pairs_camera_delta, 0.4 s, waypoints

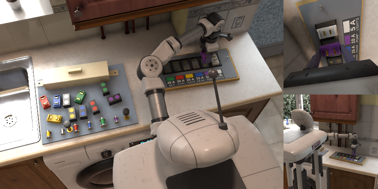R 309 -189 1470, 1 52 85, 18 84 -51, 61. Base. Camera 1252, -1 -51 -86

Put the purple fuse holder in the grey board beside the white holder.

position x=+2 y=+5 z=+9 rotation rx=+0.2 ry=+0.1 rz=-0.1 grip=-5 | base forward=+0 left=+0 turn_left=+0.0
